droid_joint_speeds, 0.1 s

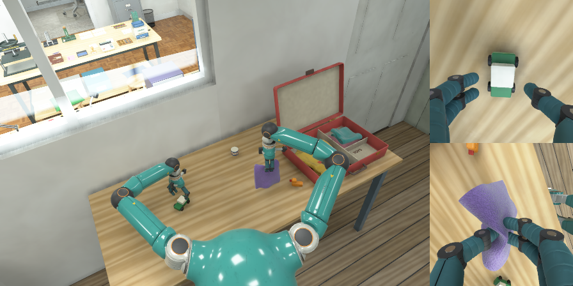R joints 138 70 -88 97 -64 96 57, 497 -184 261, 1 0 -100, -100 1 -1, 4, tips 0 -10 145, 12 10 145, -12 11 145. L joints 119 77 -96 99 -77 77 -81, 529 275 82, 1 0 -100, -59 -81 -1, 60, tips 0 39 145, 12 -38 147, -12 -38 146. Torso joints 396. Base. Camera -478 44 1334, 74 1 -67, -7 -99 -9

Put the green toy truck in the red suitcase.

[0.00, 0.00, 0.00, 0.00, 0.00, 0.00, 0.00, 1.00, 0.000, 0.000, 0.000, 0.000, 0.000, 0.000, 0.000, 0.000, 0.000, 0.04, -0.09, -0.34, -0.02, -0.02, -0.30, -0.08, 0.52, 0.000, 0.000, 0.000, 0.000, 0.000, 0.000, 0.000, 0.000, 0.000, -0.001, 0.000, 0.000, 0.00]
